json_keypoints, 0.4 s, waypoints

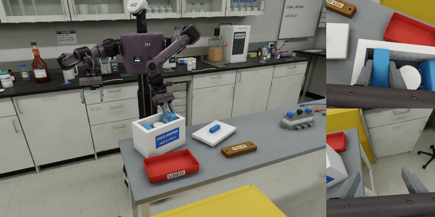R 564 -250 267, 70 12 -70, 16 -99 0, 80. L 578 145 166, 54 33 -78, 56 -83 4, 30. Base. Camera 1545 74 629, -92 3 -40, 5 100 -3
{"right": {"points": [480.0, -264.1, 351.5, 556.0, -200.5, 267.1, 572.0, -299.6, 266.7]}, "left": {"points": [513.3, 105.8, 259.3, 591.8, 124.4, 167.1, 563.8, 165.5, 165.0]}, "base": [0.0, 0.0, 0.000]}

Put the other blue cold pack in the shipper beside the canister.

{"right": {"points": [479.9, -263.7, 351.6, 555.9, -200.1, 267.3, 572.0, -299.2, 266.8]}, "left": {"points": [514.9, 96.0, 222.9, 583.9, 131.0, 130.7, 572.6, 147.6, 130.7]}}
